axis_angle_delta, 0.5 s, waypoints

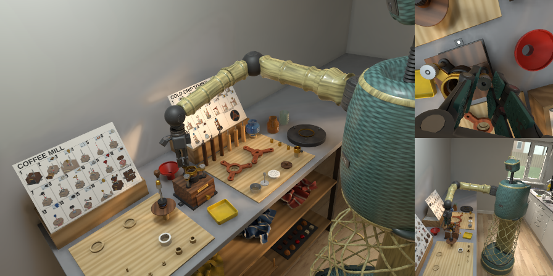R 782 -307 171, 1 -1 -100, 14 -99 1, 23. Base. Camera 585 813 968, 6 -85 -52, -99 0 -11

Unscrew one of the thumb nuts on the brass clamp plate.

position: -0.1 0.0 0.1; rotation: -0.01 0.01 1.00 59.2; gripper: 2.1
base: 0.0 0.0 0.0
